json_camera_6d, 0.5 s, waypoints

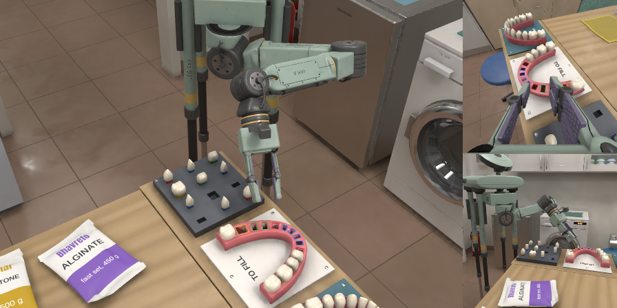R 78 86 1178, 15 98 -10, -98 13 -16, 35. Base. Camera 933, 1 -75 -66
{"arm": {"position": [0.078, 0.086, 1.178], "rotation": [0.143, -0.118, -0.983, -0.978, 0.134, -0.159], "gripper": 0.035}, "base": [0.000, 0.000, 0.000]}

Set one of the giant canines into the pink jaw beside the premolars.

{"arm": {"position": [0.043, 0.055, 1.237], "rotation": [0.364, -0.167, -0.916, -0.847, 0.350, -0.400], "gripper": 0.035}, "base": [0.000, 0.001, 0.000]}
